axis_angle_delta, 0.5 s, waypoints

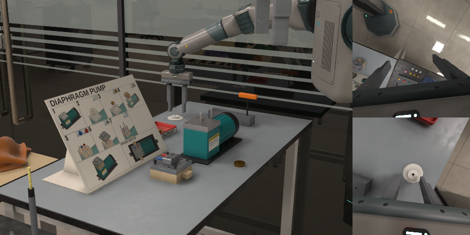R 490 -772 40, 0 0 -100, 92 -39 0, 52. L 377 459 533, 0 0 -100, 0 100 0, 128. Base. Camera 563 1288 640, -3 -95 -30, -100 3 0

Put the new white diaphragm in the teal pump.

right position: 0.8 0.4 -2.5; rotation: 0.03 -0.66 -0.75 0.7; gripper: 6.0
left position: 0.0 0.0 0.0
base: 0.0 0.0 0.0
